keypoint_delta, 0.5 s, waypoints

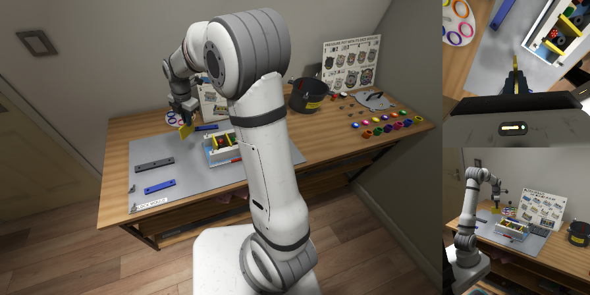R -137 498 539, 0 100 0, 82 0 -57, 7. Base. Camera 678, 0 77 63, 100 0 0

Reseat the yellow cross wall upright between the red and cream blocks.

R640487509502499484498499513 B500500500
